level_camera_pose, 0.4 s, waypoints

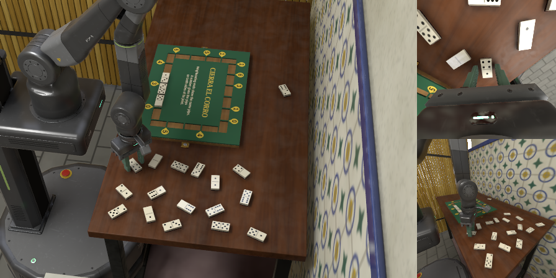R -202 1354 1095, 0 100 0, -77 0 -64, 38. Base. Camera 1373, 1 75 66, 100 -1 0
R449839524500600500423500436038 B500500500

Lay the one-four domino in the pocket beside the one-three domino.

R449838524500600500423500436015
